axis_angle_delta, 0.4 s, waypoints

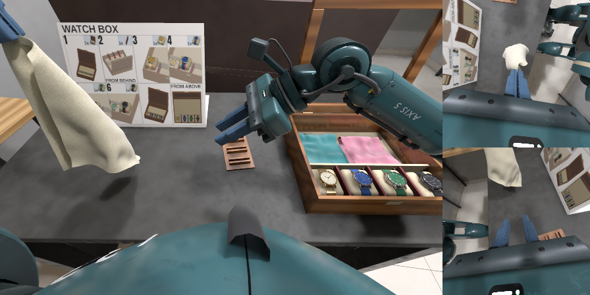R 369 31 177, -5 76 -65, 100 8 3, 28. L 330 287 358, 1 -18 -98, -100 -9 0, 2. Base. Head 6 49. Camera 107 8 432, 66 7 -75, 10 -100 0

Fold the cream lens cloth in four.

right position: 0.0 0.0 0.0; rotation: -0.98 -0.19 0.09 0.5
left position: 0.0 0.0 0.0; rotation: -0.03 -0.83 -0.56 0.2; gripper: 0.2
base: 0.0 0.0 0.0
head: 0.1 0.0
